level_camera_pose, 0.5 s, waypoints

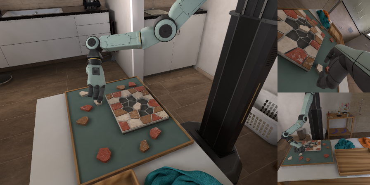R -209 510 685, -21 98 -8, 29 -2 -96, 22, tips 22 27 129, 22 85 131, 8 53 90, -14 48 79. Base. Camera 554, 0 57 82, 100 1 0
R448628421479598492529498404022t500500500i500500500m500500500r500500500 B500500500

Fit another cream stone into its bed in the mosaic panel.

R447634420480598492531499405022t501500500r500501499
